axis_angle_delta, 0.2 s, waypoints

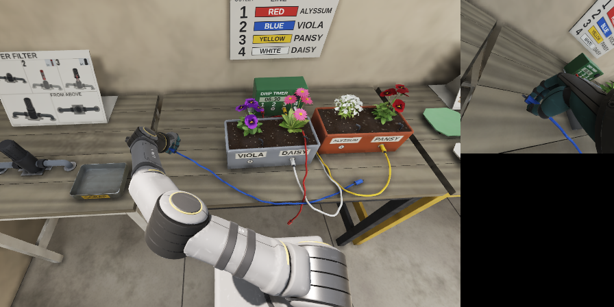R 517 348 918, 8 9 -99, 85 -52 2, 10, tips 13 28 104, 20 50 105, 5 51 105. Base. Head -3 53. Camera 13 156 1558, 60 -3 -80, -5 -100 0

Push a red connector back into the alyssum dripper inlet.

position: 2.9 -1.3 -3.4; rotation: 0.08 -0.01 -1.00 5.5; gripper: 0.0; thumb: 0.2 1.9 -0.8; index: -0.2 -1.0 -0.4; middle: 0.0 -0.8 -0.4
base: 0.0 0.0 0.0
